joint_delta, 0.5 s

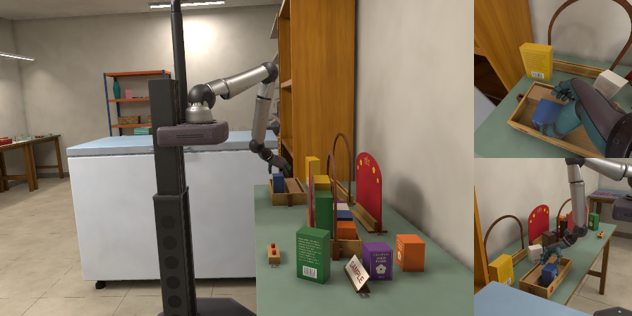R joints -35 73 14 110 10 -53 32, 380 379 125, -3 56 -83, 100 6 0, 69, tips 15 4 125, 21 89 126, 4 89 126, -13 89 122, -27 91 109. Torso joints 894. Base. Camera 330 -1430 523, -9 98 -17, 100 8 -5

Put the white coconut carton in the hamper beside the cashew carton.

R458442456523687452455512t500494500i500506500m500507500r500507500l499506498
